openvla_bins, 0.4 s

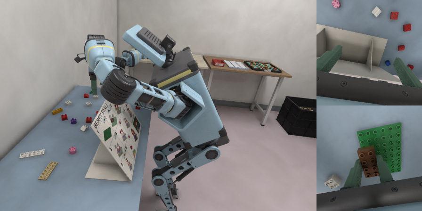R -289 -118 1490, -10 88 47, -99 -7 -7, 30. L -289 -90 967, -9 88 47, 4 -47 88, 110. Base. Camera 681, 9 -88 -47

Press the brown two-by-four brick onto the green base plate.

128 130 130 128 132 130 0 128 128 128 128 128 128 255 128 128 128
